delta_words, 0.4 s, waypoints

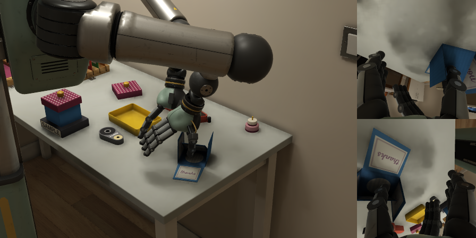R -41 745 1183, -41 91 8, -87 -36 -34, 126, tips 0 -71 147, 23 74 147, 0 74 147, -23 74 147. L -50 749 1255, -17 88 -44, 98 12 -14, 126, tips 0 77 144, 23 -74 146, 0 -74 146, -23 -74 147. Base. Camera 807, -1 48 88, 100 2 0

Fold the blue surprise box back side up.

R left 3 up 64 near 17 tipaway 0 close 1t500494498i500500500m500500500r500499500 L left 2 down 14 near 6 tipaway 1 cw 3 tipleft 6t500496502i500500500m500500500r500500500 B500500500
